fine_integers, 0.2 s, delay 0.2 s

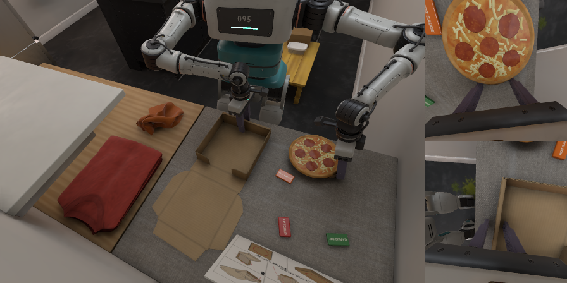R 354 54 22, 1 7 -100, 98 -20 0, 40. L 454 433 25, 4 23 -97, -99 16 0, 76. Base. Camera 948 205 770, -52 -28 -81, -32 94 -11
35413,5355,2165,-24000,-19533,-841,4044,45439,43285,2477,-19147,22518,2268,7607,0,0,0

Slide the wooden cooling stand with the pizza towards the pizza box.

35421,5350,2165,-24000,-19531,-842,4043,45438,43020,5416,-19288,22679,1989,7569,20,0,0
